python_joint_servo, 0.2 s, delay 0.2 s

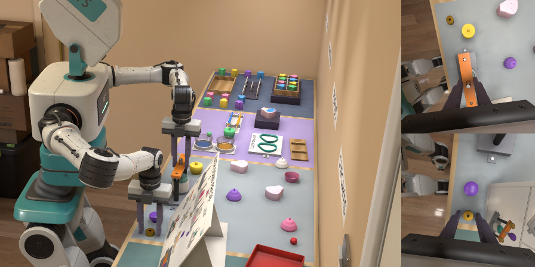R joints 100 60 -119 132 -100 71 -8, 321 -234 16, 0 0 -100, 99 -16 0, 46. L joints 90 18 -84 102 91 -96 -15, 404 25 123, 0 0 -100, 99 -16 0, 32. Torso joints 349. Base. Camera 475 -1741 1049, 0 91 -42, 100 2 4
right.servo_j([1.748, 1.040, -2.084, 2.311, -1.749, 1.245, -0.136])
right.gripper.move(0.046)
left.servo_j([1.565, 0.318, -1.473, 1.781, 1.582, -1.667, -0.267])
left.gripper.move(0.032)
torso.move(0.349)
base.move(0.000, 0.000, 0.000)

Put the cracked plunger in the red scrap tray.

right.servo_j([1.873, 1.079, -1.985, 2.349, -1.571, 1.366, -0.172])
right.gripper.move(0.036)
left.servo_j([1.649, 0.309, -1.433, 1.755, 1.672, -1.718, -0.272])
left.gripper.move(0.000)
